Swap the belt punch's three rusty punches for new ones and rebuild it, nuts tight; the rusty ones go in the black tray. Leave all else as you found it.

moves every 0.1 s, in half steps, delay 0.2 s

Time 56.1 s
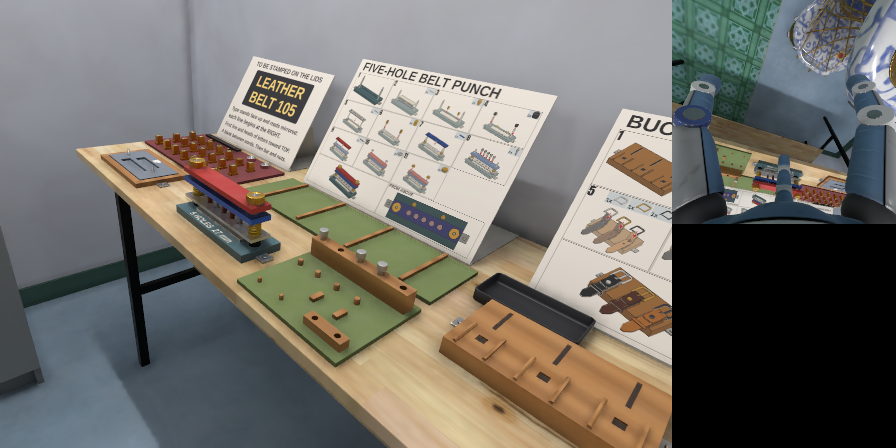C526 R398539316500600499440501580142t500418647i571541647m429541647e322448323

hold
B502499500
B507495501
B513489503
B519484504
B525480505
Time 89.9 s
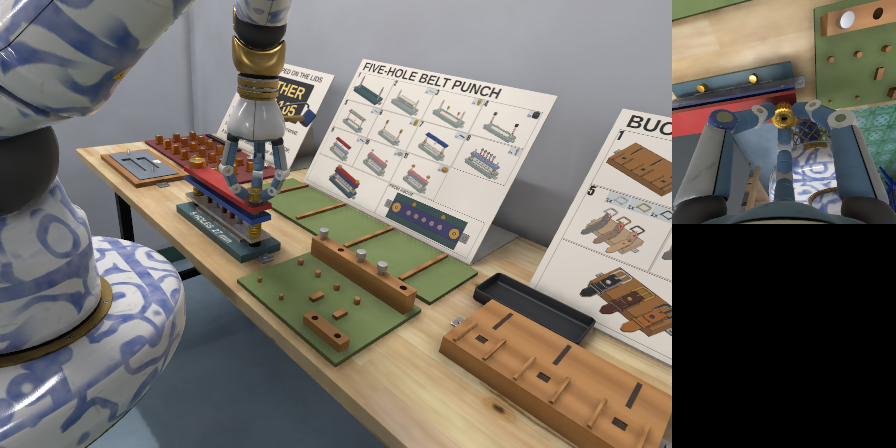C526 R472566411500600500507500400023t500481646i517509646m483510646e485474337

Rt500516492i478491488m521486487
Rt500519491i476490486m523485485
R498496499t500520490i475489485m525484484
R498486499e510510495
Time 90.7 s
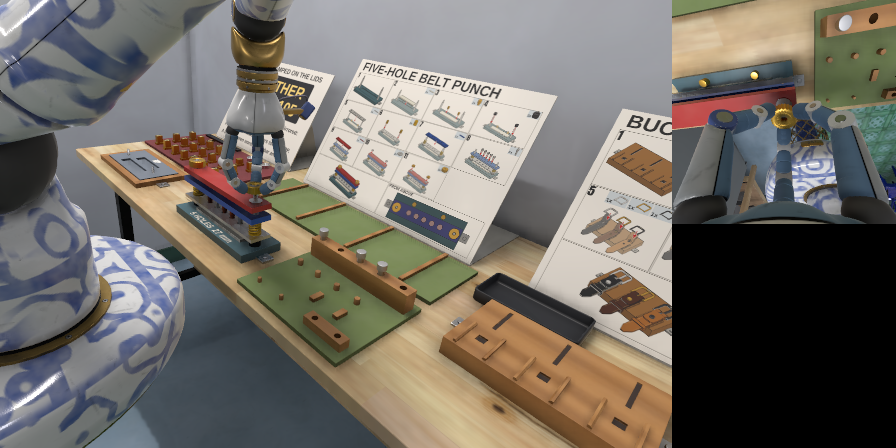C526 R472563410500600500507500400023t500481646i516510646m482510646e488477335

R561496441499590502500t500517491i478489487m524486485
R568504435498594499500t500519490i476488485m526484483
R565512436498594499500e453466466
R561530443498594499500e458470487
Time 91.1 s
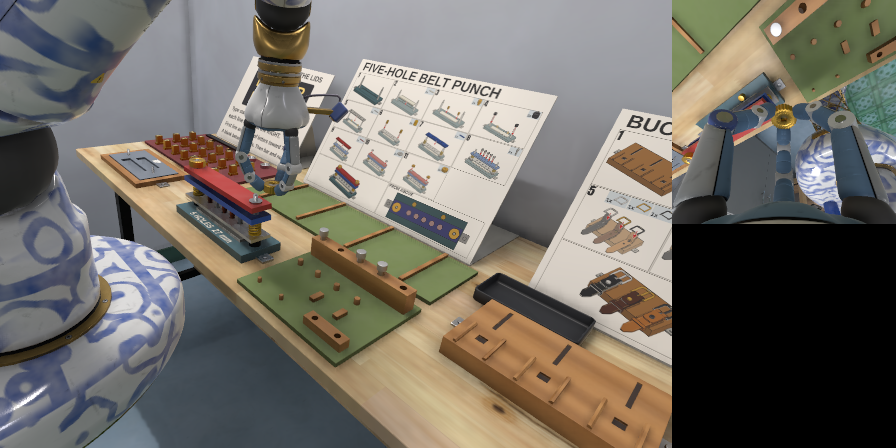C526 R482560401500600501455500411023t500481646i516511646m482510647e481472323

R552550451498594499500
R536570464498594499500
R522578480499590497500
R509570493499572497500i476487485m527485482
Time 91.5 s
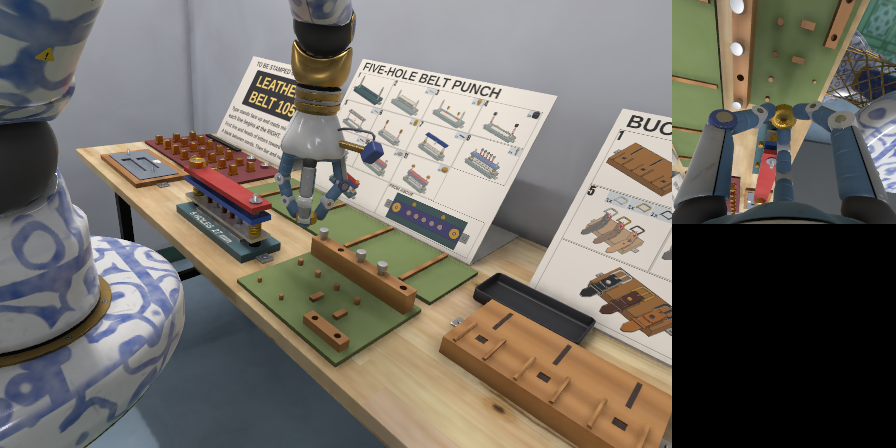C526 R495567387499600500407499464023t500481645i516511645m482510646e474466319

R501554498501548498500
R500528500501524498500
hold
Rt500516492i479490487m523486485
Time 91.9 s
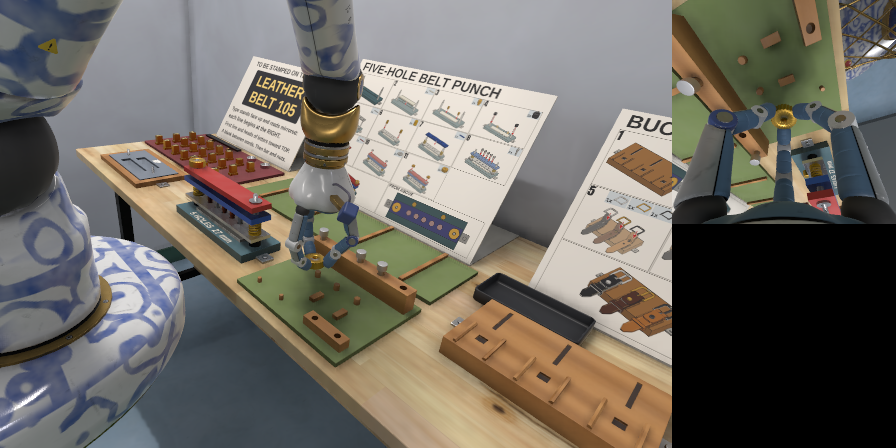C526 R498582384500600500402500518023t500481645i516510645m482510646e476467327

Rt500512494i483492491m519489489
R498504499
R495522496
R491540495t500513494
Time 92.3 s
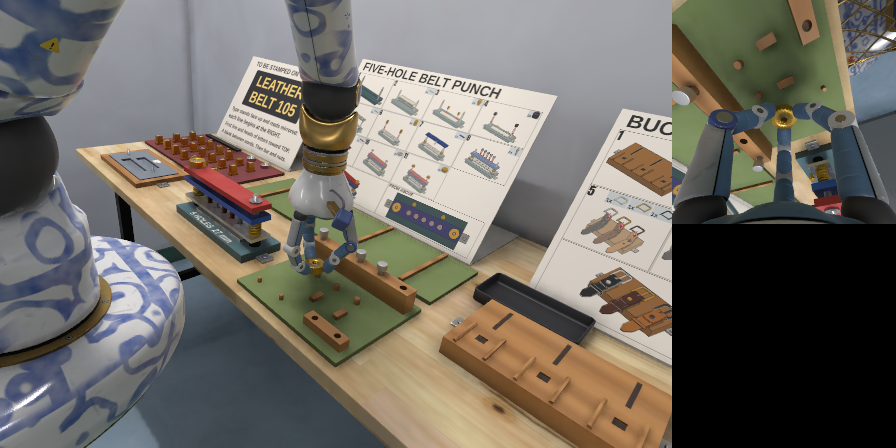C526 R498583385500600500402500521023t500481646i516510645m482510646e476467327

R493536495t500514493i481492490m520488488
R498522499t500516492i479490488m523487486
R500508500t500518491i477489486m525485484
Rt500519490i476488485m526485482
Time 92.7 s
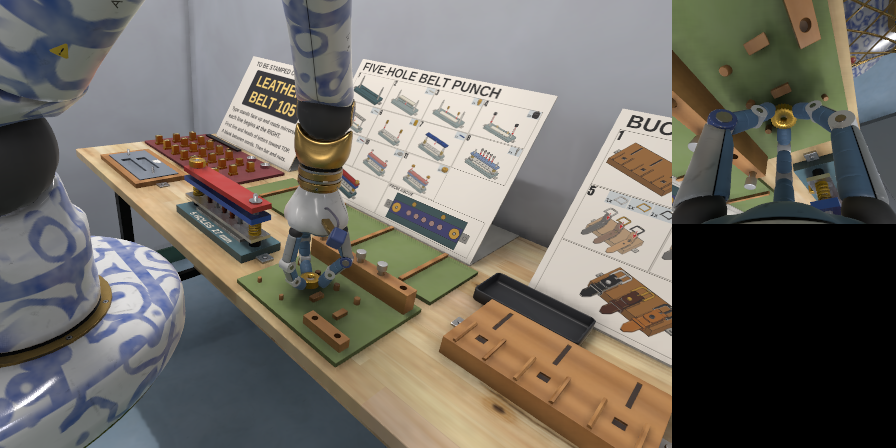C526 R497590384500600500402500521023t500480646i516510646m482510646e479469330

Rm526485483
hold
Rt500514493i481491489m520488488
Rt500505498i493497497m507496497
Rt500499500i501500500m499500500
Rt500499500i501501500m499500500
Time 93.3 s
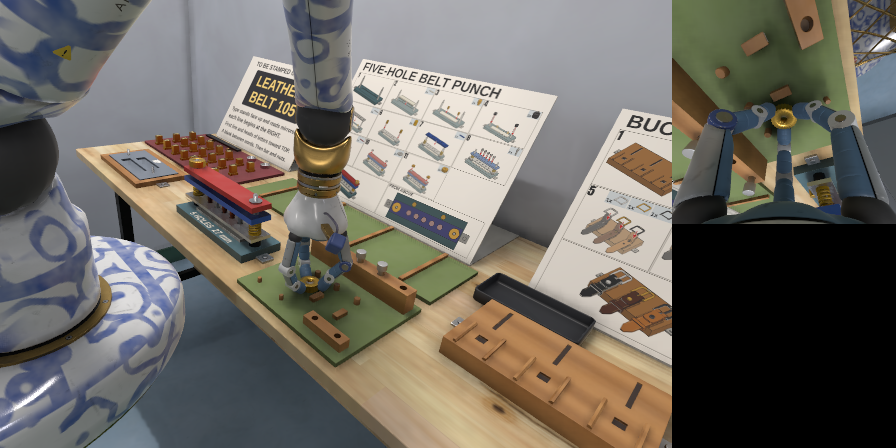C526 R497591384500600500402500521023t500481645i516510645m483510646e480470330

Rt500498500i501501500m499501500
Rt500498500i501501500m498501500
Rt500495500i504503500m495503500
Rt500495500i505503500m494503500
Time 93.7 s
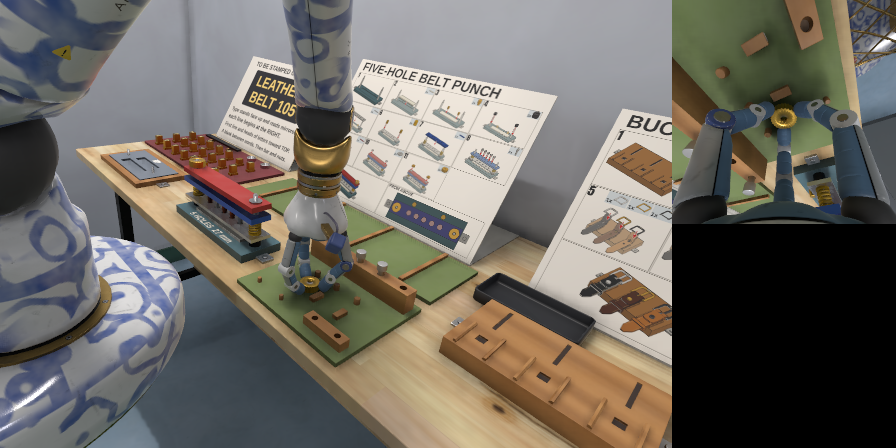C526 R497591384500600500402500521028t500478646i519511646m481511647e480470330

Rm496502500
hold
hold
hold
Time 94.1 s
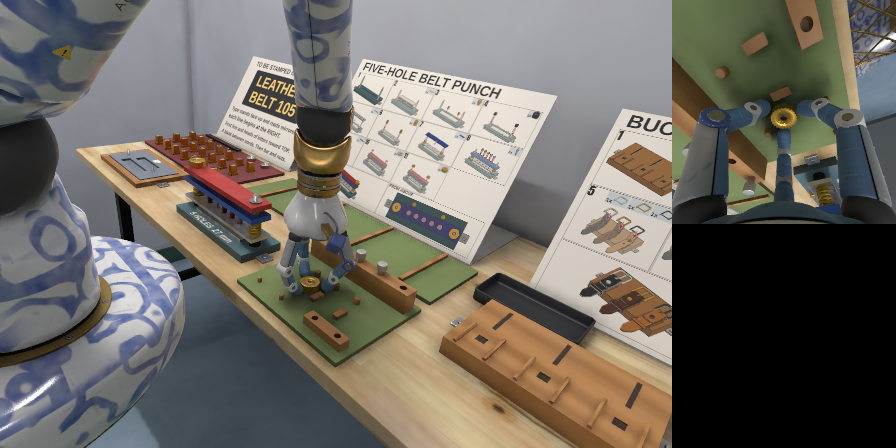C526 R497591384500600500402500521038t500473646i523514646m476514646e480470330

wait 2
R500470500500504500500t500499500i501500500e486490484
R500438500500516500500
R501418498500552500500
R499406502499588502500m499500500
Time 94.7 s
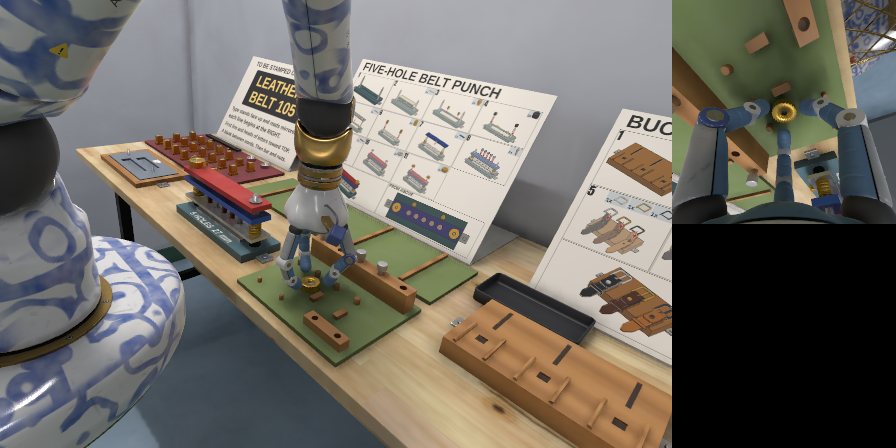C526 R497586384501600500403501524040t500472646i524514646m476514646e479469329

R492402510499604502500
R482408521499608502500
R462430541499608502500
R445454559501608503500
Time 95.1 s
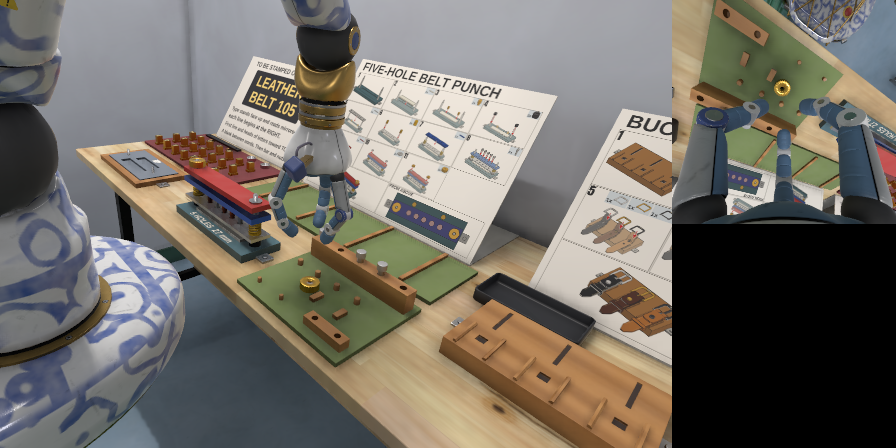C526 R495563386501600500447501585041t500472646i525514646m475514646e455454332

R434476570501608503500
R429492572501608503500e486496533
R429498574501608503500
R429498574501608503500
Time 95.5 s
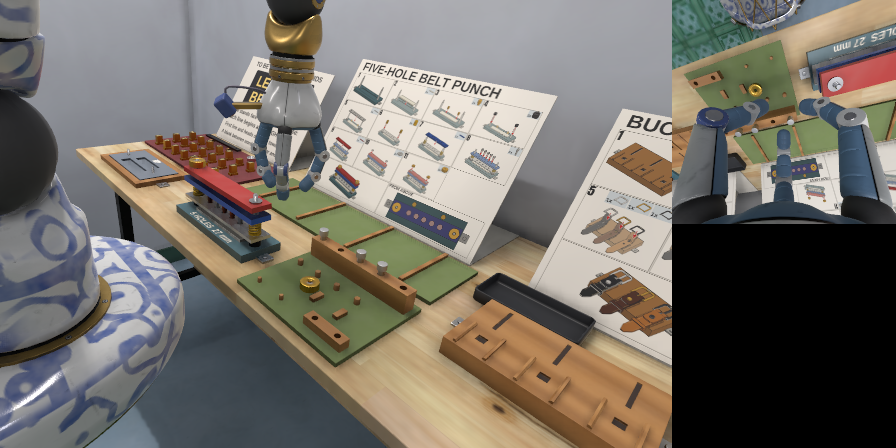C526 R483557398501600500516500599041t500472646i525514646m475514646e445451340

R428500576499608502500
R429500574499608502500
R429500574502608501500
R427500574502608501500
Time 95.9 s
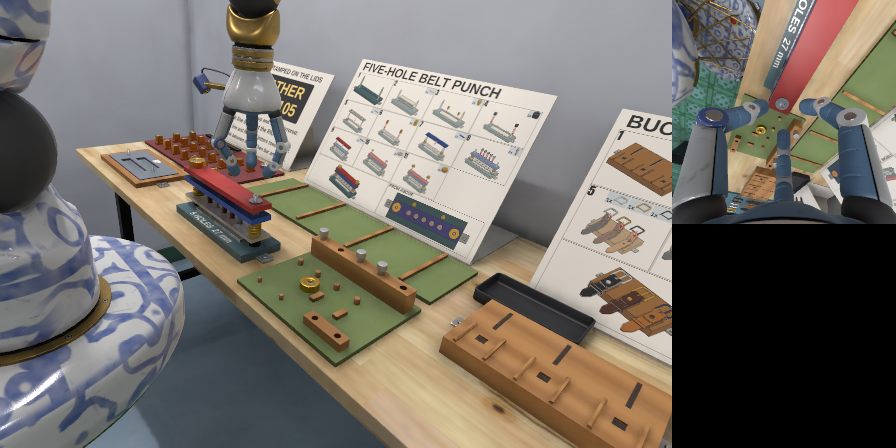C526 R467557415500600499583500555041t500472646i525514646m475514646e446451348

R427500574502608501500
R429500574502608501500e499518555
R429500574502606501500e496520558
R432502571500602500500e487520559
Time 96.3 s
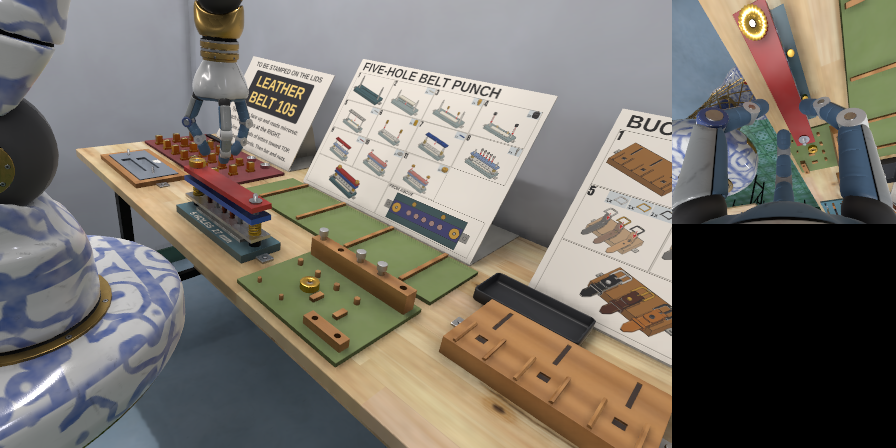C526 R451557431500600499597500475041t500472646i525514646m475514646e446454359

R444508556500584500500e485518552
R460514539502560501500
R481514519502532501500
R496508505
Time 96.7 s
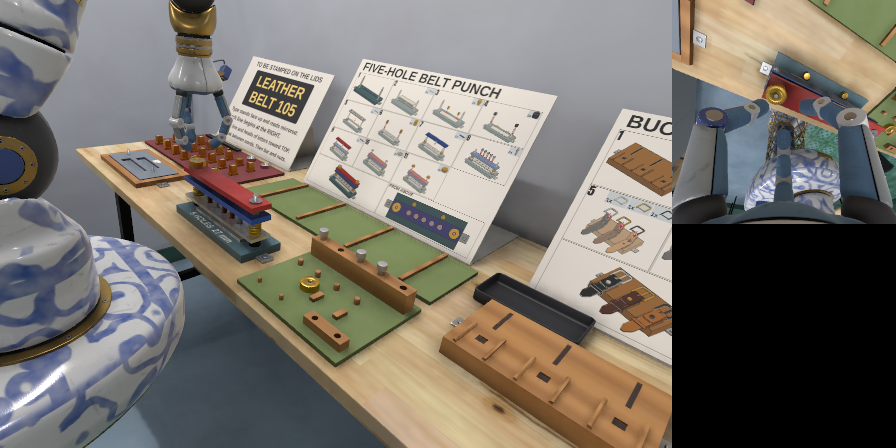C526 R438558445500600499558499419041t500472646i525514646m475514646e444459372

hold
hold
R500500500
hold
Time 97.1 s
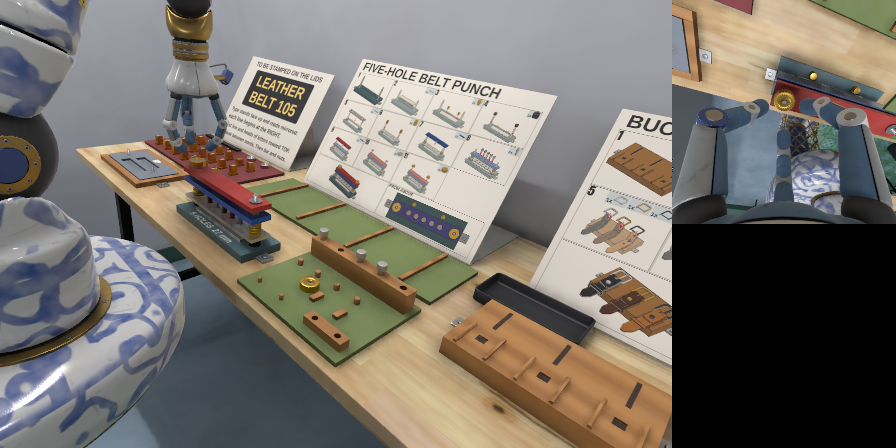C526 R437560447500600500551500414041t500472646i525514646m475514646e443460375

R500504500
R503526503
R506546506
R504542506
R500524500
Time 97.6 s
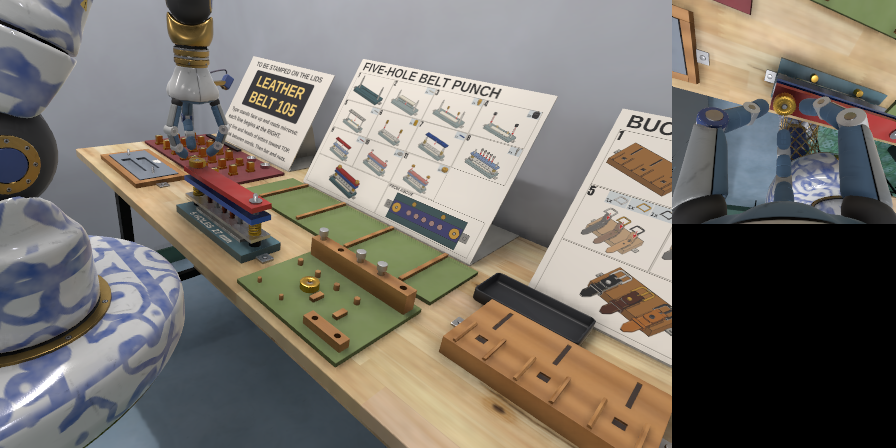C526 R437564447500600500551500414041t500472646i525514646m475514646e444461376

R498510499
hold
hold
Rt500501501i499499501m502499500
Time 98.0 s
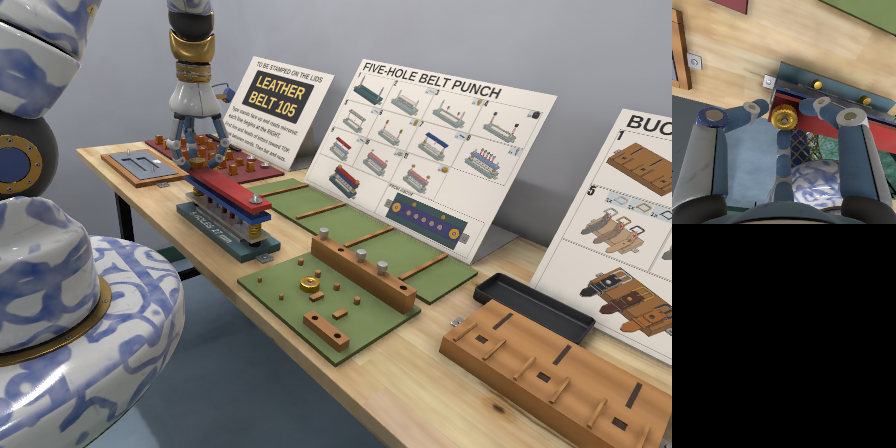C526 R437569448500600500551500414041t500472646i524514646m475514646e445463380

Rt500503501i497498501m504498500
Rt500504500m504498500
Rt500505500i496497500m504498500
Rt500505500i495497500m504498500
Rt500505500i495497500m504498500
Rt500505500i495497500m504498500
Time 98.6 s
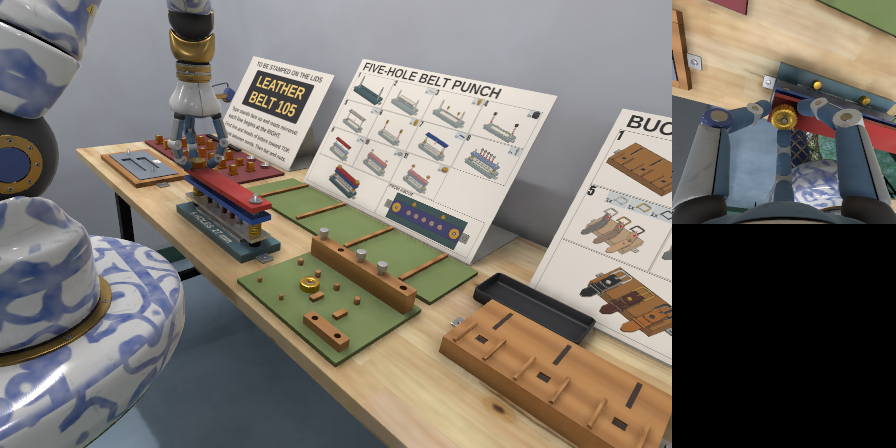C526 R437569448500600500551500414033t500476646i522513647m479512646e445463380

Rt500505500i495497500m501500500
Rt500509496i488493494m512493494
Rt500518490i477486485m524486485
R501502498t500526484i468482476m532481476
Rt500525485i469482477m531482477
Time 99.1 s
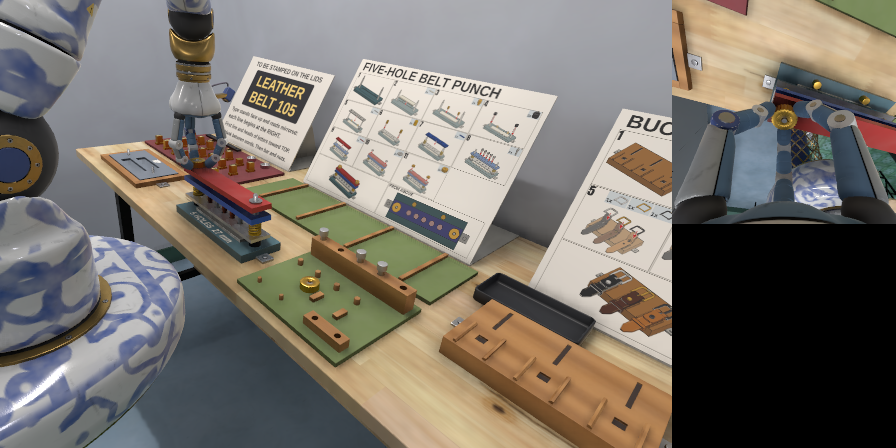C526 R437569448500600500551500414025t500480647i518510647m481511647e445463379

Ri470483478m531483478
hold
Rt500524486
R500498500500492500500
R500498500500450500500
R501498498500406500500e529508498
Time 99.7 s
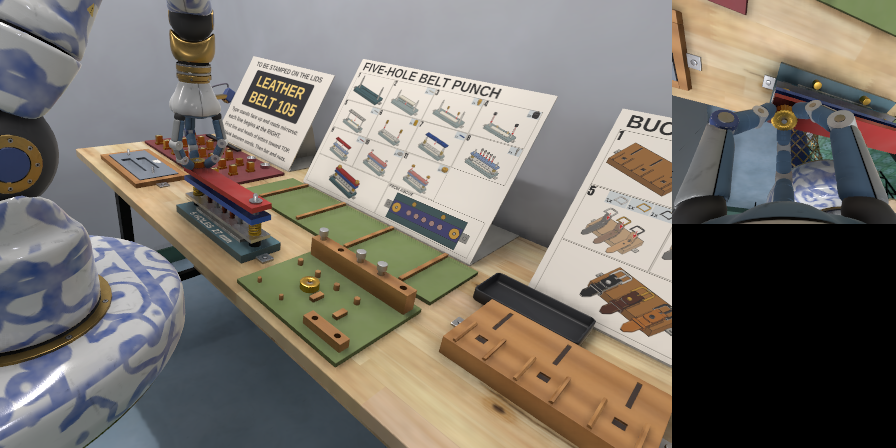C526 R437569448500600500551500414022t500482646i517510646m483510646e445463380

R501498498502388501500
R501498498502384501500
R501498498500382500500e537514498
R501498498500384500500
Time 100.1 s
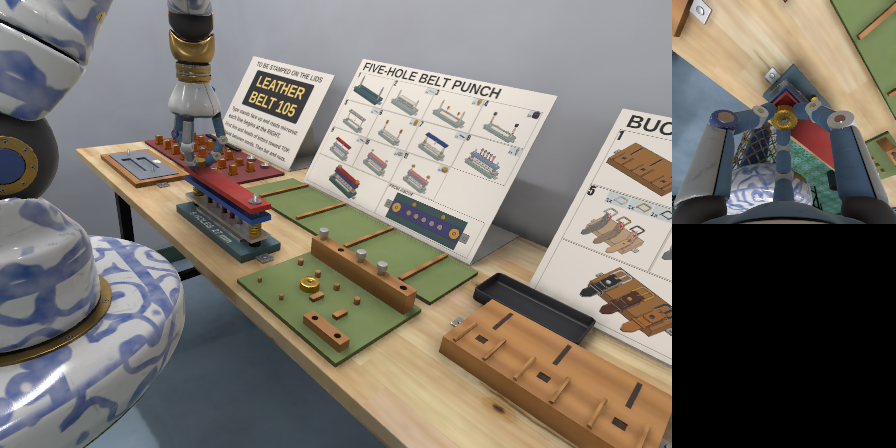C526 R437569448500600500591500458022t500482646i516510646m482509646e450464379

R501498498500384500500
R501498498500384500500e540522500
R502498501499382502500
R502498501499384502500
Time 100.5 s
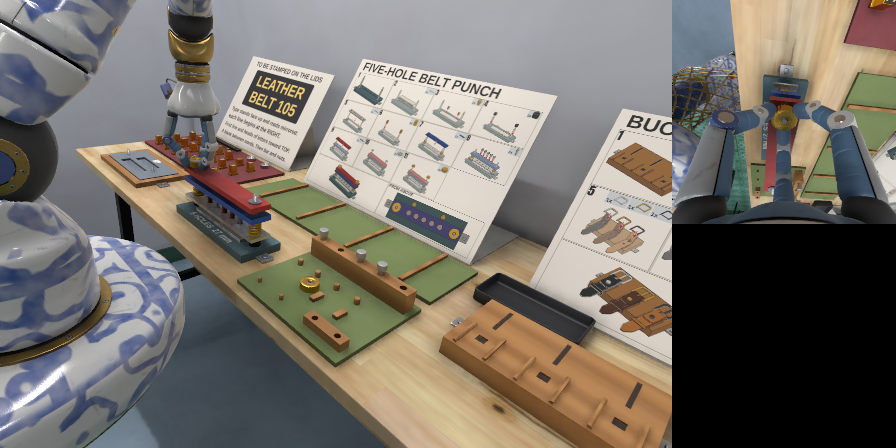C526 R437569448501600500589499545022t500482646i516510646m483509646e457467379

R500498500502384501500e540526502
R500498500502384501500i471481478m531484479
R500498500500384500500
R500498500500384500500e538536505
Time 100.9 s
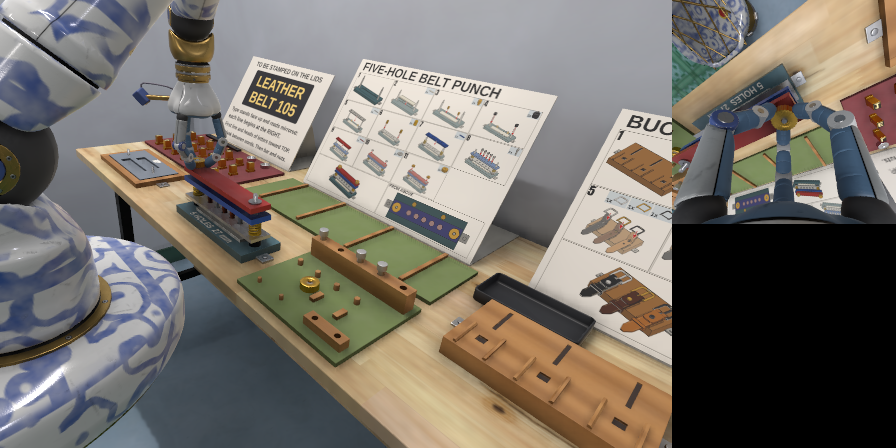C526 R437569448500600500520500598022t500482646i516510646m482509646e466473379

R500498500500384500500
R498498499500384500500
R498498499499384502500e531540507
R498498499499382502500
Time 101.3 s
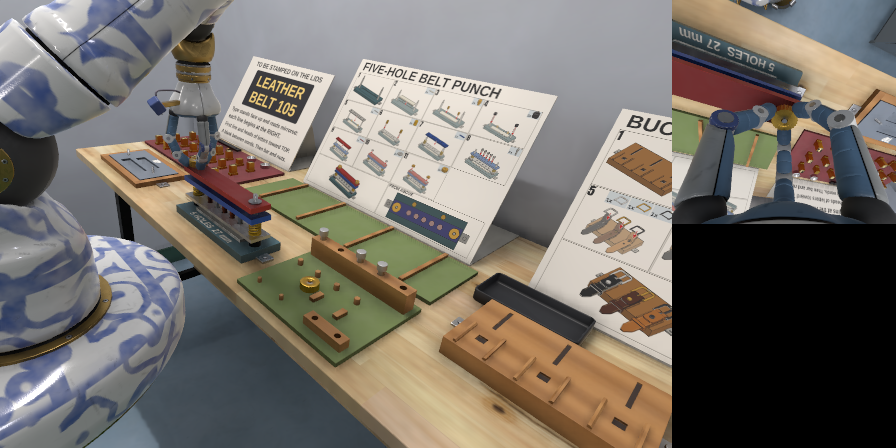C526 R438569448500600500436500577022t500482646i517509646m483510646e474480380

R498498499502384501500
R498498499502384501500e523538506
R498498499500384500500
R498498499500382500500i470483478m530483479e518538509
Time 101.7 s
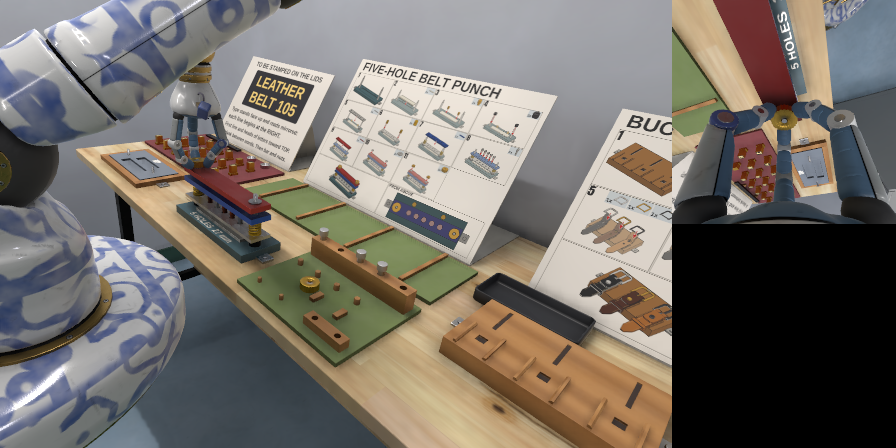C526 R438569448500600500400500498022t500481646i517509646m483510646e480488381

R496498499500384500500
R497498497500384500500t500519490i476487484m523487485e514534507
R497498497500384500500t500507497i491495496m509495496
R499498497500400500500t500499500i501500500m500501500
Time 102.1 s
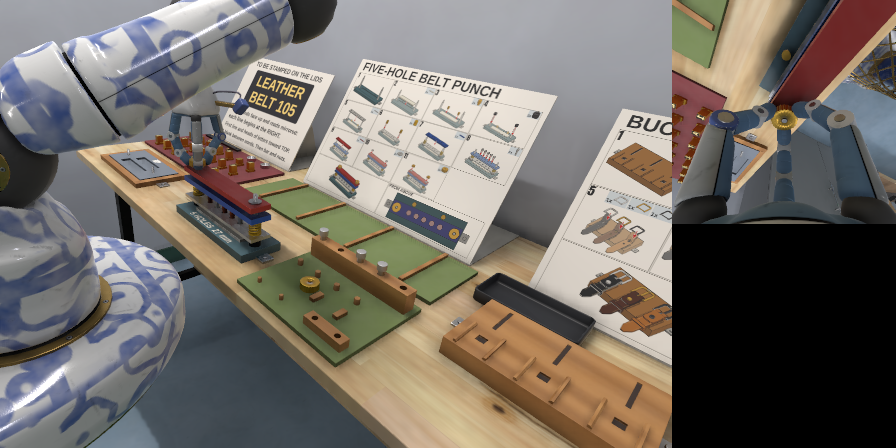C526 R438569448500600500439500421022t500481646i517509646m483510646e485497383

R498498499500482500500m499501500e504508501
R499500497500572500500t500499500i501500500m499502500
R499500497500610500500t500499500i501501500m498501500e489470494
R498500499500616500500t500497499i503503499m497502499
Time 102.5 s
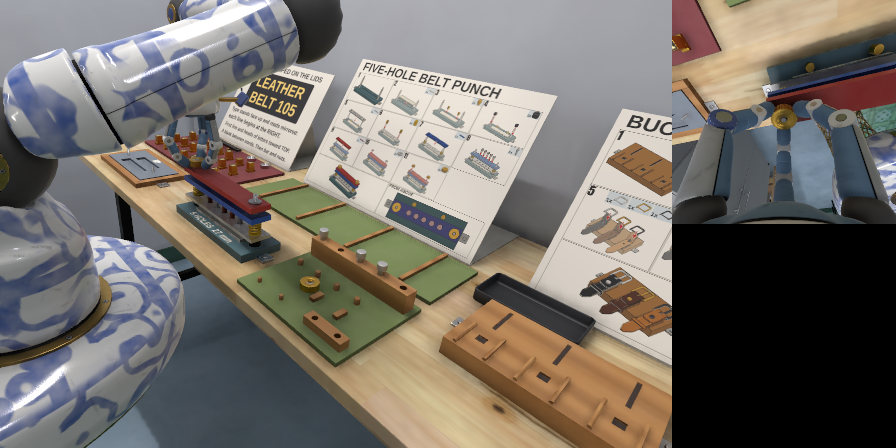C526 R438569448500600500492500400026t500479646i519510647m482511646e486501384

R500500500500618500500t500497499m498501500e483466494
R500498500500616500500
R500498500499616502500i501501500m499500500e481466493
R500498500497616501500i501501501m499501501
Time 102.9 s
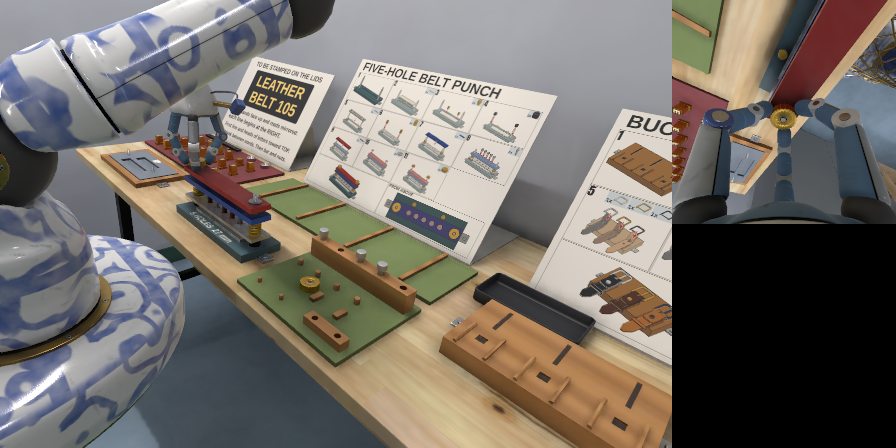C526 R437569448501600500418501442032t500476646i521512646m479512646e483494383

R502500501498616499500t500499501m498501501e476466496
R502500501500616500500
R501498498500616500500m499500500e473464492
R501498498498618499500
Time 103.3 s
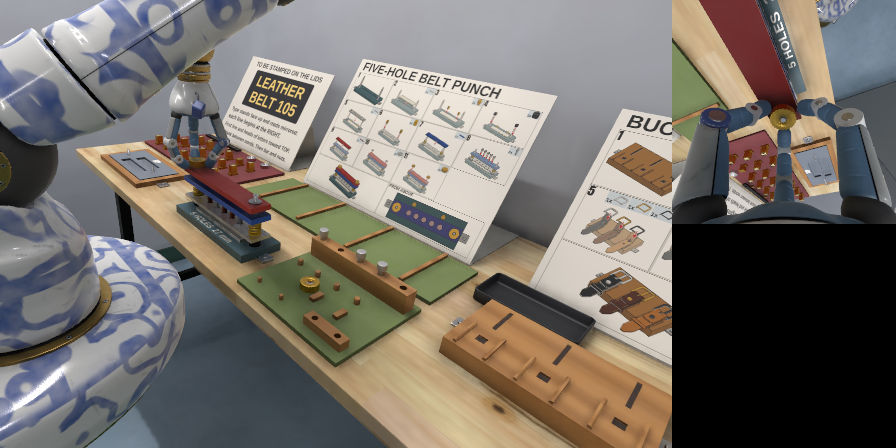C526 R437569448500600500404500528036t500474646i523513646m478513647e478486381

R500500500500618500500e470466495
R500500500500616500500
R500498500500616500500
R500498500500616500500e463472495
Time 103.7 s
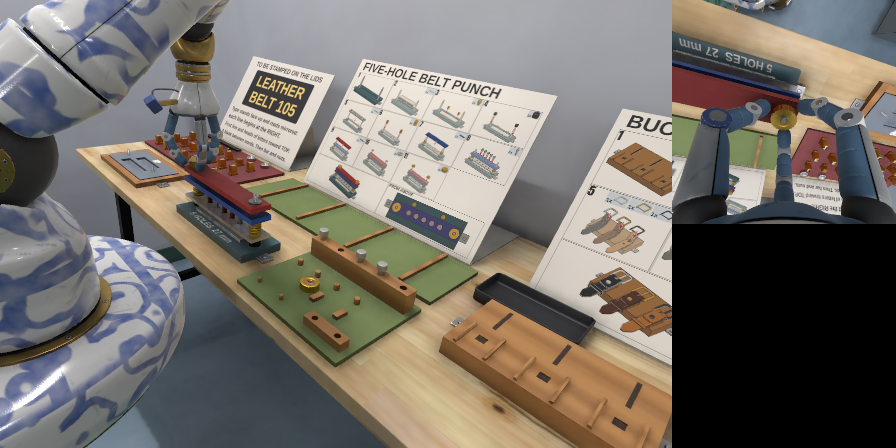C526 R438569448500600500463500593037t500474647i523513647m477513647e472478380

R500498500500616500500
R502500501500614500500
R500500500500616500500e467478499
R500498500500616500500
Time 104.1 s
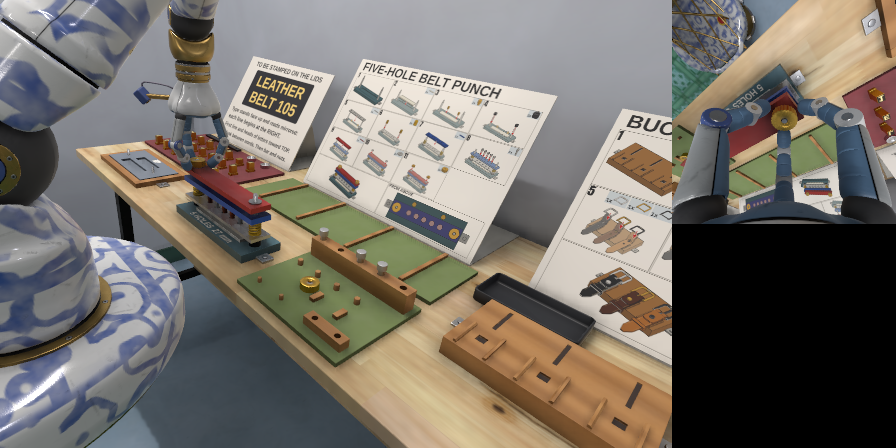C526 R437569448500600500549500587037t500474647i523513647m477513647e463471379

R503498499500616500500
R500498500500616500500t500503500i497499500m502499500
R500500500500616500500t500505500i495498500m504498500e470486500
R500500500500616500500t500505500
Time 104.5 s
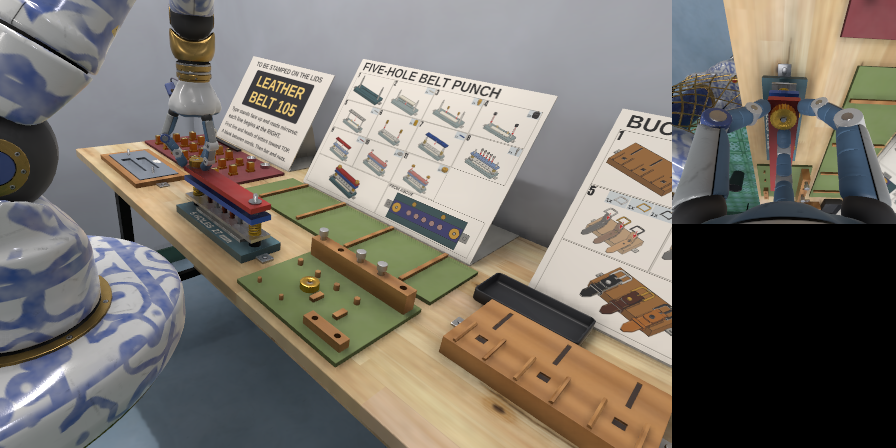C526 R438569448500600500599500516037t500474647i523513647m477513647e455466379

R500500500500616500500t500505500i495497500m504498500
R500498500500606500500t500501500i496497500m504497500
R500498500500566500500i496497500m502499500
Rt500510496i488494494m512492494
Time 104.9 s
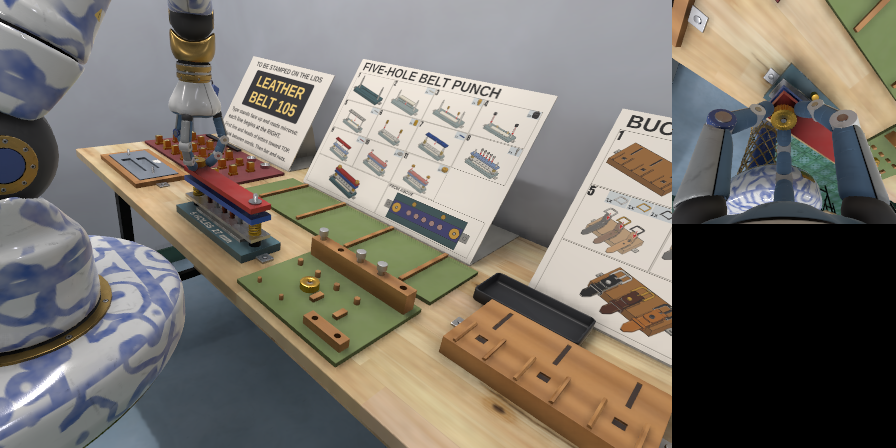C526 R437569448500600500574500432028t500479647i519511647m481512647e447463379

Rt500521490i476488485m523486485
Rt500524487i472486480m527483481
R500498500500492500500t500518490i477489486m521486486
R501498498500450500500t500517492i479490488m520486488e520506499
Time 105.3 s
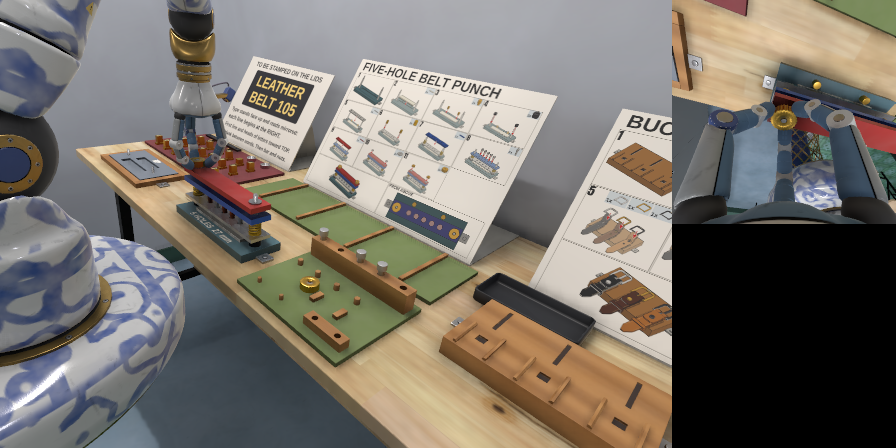C526 R438569448500600500551500414024t500480647i517509647m482511646e445462379

R499498497500406500500t500516492i479490488m519486488
R499498497500386500500t500518491i478488486m523487486
R499498497500382500500t500520490i476486484m525486484e534512500
R501498498500382500500t500521489i475485483m527486483
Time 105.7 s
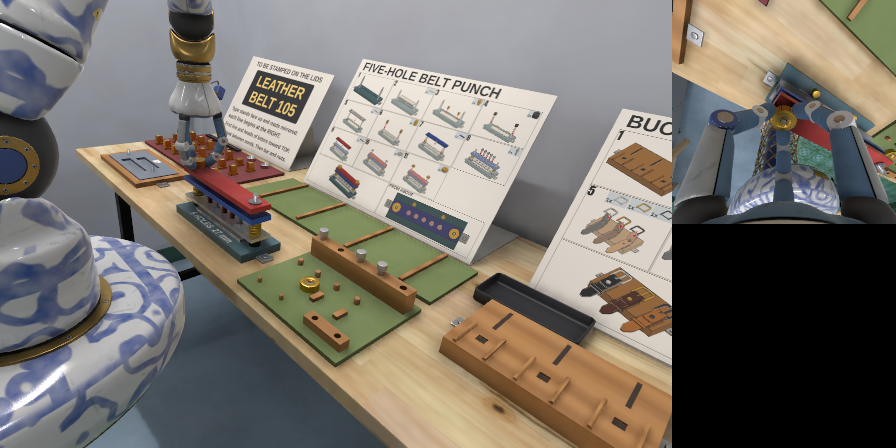C526 R438569448500600500579500439023t500481646i516510646m482510646e448464379

R501498498500384500500e539516499
R501498498500384500500
R501498498500384500500
R501498498500382500500e540524500
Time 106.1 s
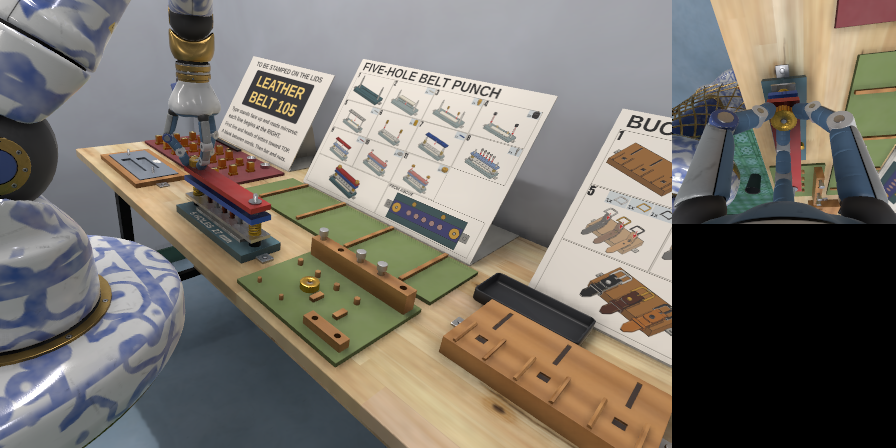C526 R437569448500600500597500524023t500481646i516510646m482510646e456467379

R501498498499382502500
R503498499499384502500
R503498499502384501500e540530502
R500498500502384501500
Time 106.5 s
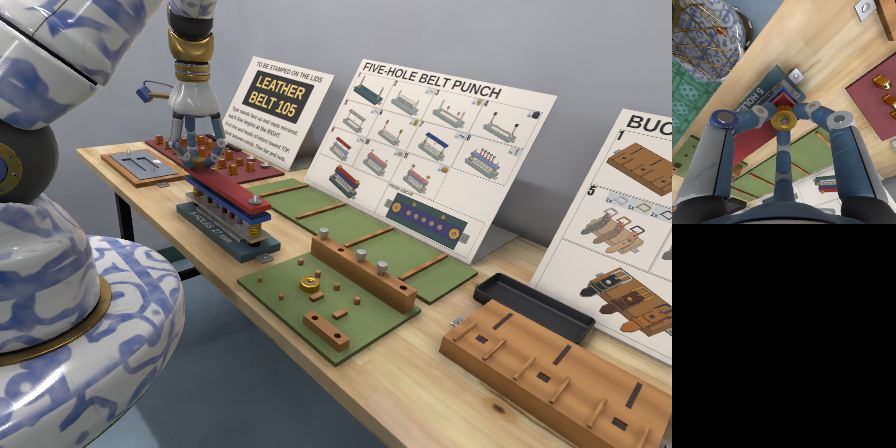C526 R437569448500600500542500591023t500481646i516510646m482510646e464472379

R500498500500384500500
R500498500500384500500t500520489i476485483m527487483e536538507
R500498500500382500500
R500498500500382500500
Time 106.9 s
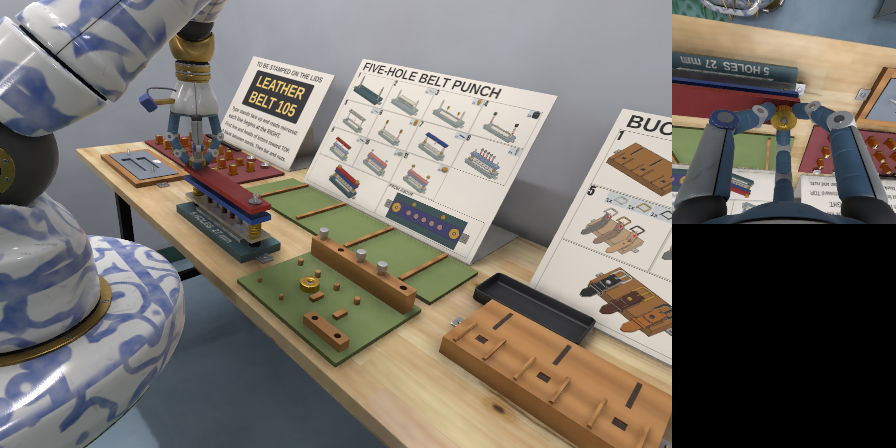C526 R437569448500600500455500589023t500481646i516510646m482510646e472478380

R499498502500384500500e530538506
R499498502501384503500
R498498499501384503500
R498498499500384500500e519536507
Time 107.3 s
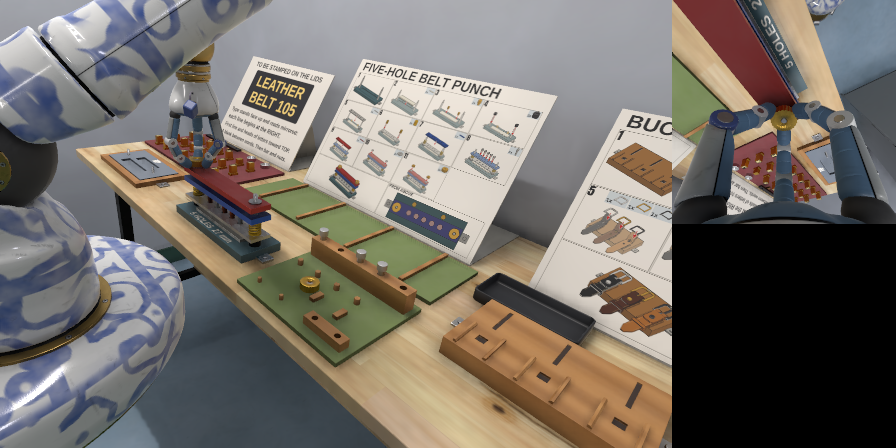C526 R438569448501600500402501520023t500481646i516510646m482510646e479487381

R498498499500384500500
R496498499500382500500e516538508
R496498499502382501500t500515493i481488489m520489489
R496498499502384501500t500505498i493496497m507496497e514536507
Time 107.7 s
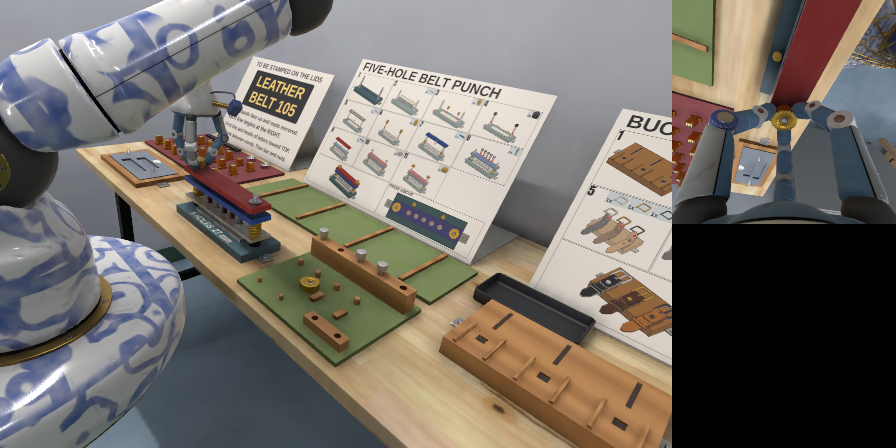C526 R438569448500600500423500436023t500481646i516510646m482510646e484495382

R496498499500400500500t500499500i500501500m499500500
R496498499500482500500i501501500m499501500
R496498499500572500500t500499500i501501500m499502500e490478498
R499500497498610499500t500498499i501501499m498501499
